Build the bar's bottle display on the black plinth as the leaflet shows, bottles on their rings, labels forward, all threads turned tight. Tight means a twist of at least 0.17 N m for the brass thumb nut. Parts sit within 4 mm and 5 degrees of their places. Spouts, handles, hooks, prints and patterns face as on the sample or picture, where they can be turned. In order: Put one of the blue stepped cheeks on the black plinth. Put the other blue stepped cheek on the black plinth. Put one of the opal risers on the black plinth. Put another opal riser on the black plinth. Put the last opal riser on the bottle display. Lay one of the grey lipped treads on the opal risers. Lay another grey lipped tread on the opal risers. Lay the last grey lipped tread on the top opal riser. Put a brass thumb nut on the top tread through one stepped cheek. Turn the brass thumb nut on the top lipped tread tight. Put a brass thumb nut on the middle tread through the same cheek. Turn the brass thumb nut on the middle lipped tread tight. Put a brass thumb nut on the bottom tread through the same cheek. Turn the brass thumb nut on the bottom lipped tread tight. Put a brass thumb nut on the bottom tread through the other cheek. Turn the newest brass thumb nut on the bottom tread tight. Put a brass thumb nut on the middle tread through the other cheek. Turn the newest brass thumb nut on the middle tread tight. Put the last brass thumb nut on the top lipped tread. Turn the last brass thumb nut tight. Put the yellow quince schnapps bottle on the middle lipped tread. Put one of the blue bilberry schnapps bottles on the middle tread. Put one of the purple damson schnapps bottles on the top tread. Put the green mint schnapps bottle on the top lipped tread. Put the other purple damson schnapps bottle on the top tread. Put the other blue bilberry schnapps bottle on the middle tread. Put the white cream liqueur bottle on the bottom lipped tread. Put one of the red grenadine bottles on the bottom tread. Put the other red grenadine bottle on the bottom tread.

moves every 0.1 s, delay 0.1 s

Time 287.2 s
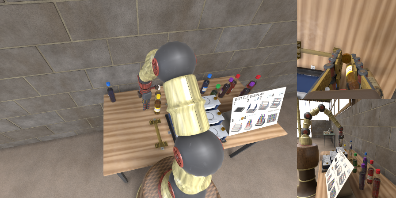C551 R499696393499600500452499588022e522553321

R557476493500469498500
R558476494500471498500
R558477494500474499500
R556481494500477499500
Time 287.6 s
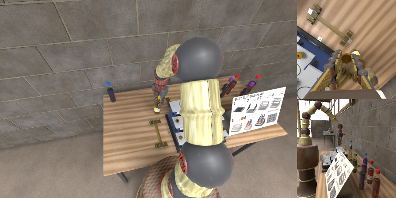C551 R523687391499600500419499558022e532547313

R549488494500481499500
R539495495500486499500
R525502497499492499500
R512506498
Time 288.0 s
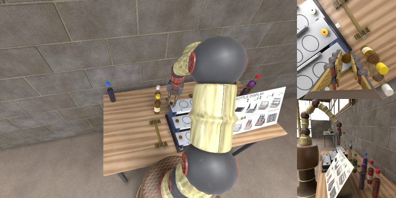C551 R543682389499600500406499533022e540544309

R504504499500499499500
hold
hold
hold
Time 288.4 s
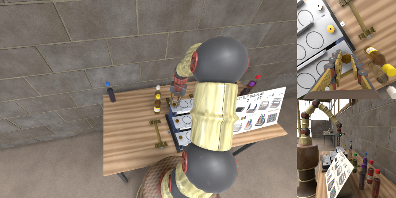C551 R546684389499600500405500531022e541545310

hold
hold
R498499499
R498499498
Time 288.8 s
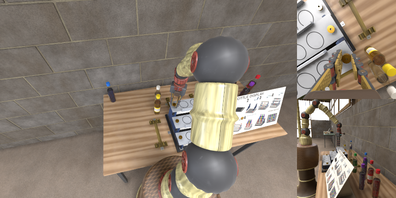C551 R546684389499600500405500531022e541545310

hold
hold
hold
R501500503500500499500
